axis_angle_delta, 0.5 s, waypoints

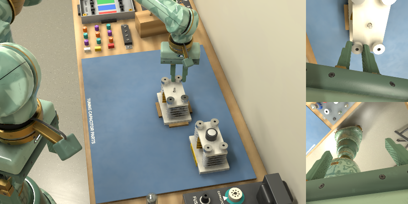R 385 -220 1308, -1 0 -100, 0 -100 0, 110. L 455 411 963, 0 0 -100, -96 -27 0, 22. Base. Camera 663 -512 1864, -20 65 -73, 95 30 0

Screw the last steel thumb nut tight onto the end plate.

right position: 0.0 -0.1 0.0
left position: 0.0 -0.1 0.0; rotation: 0.00 0.00 -1.00 67.8; gripper: 1.6
base: 0.0 0.0 0.0
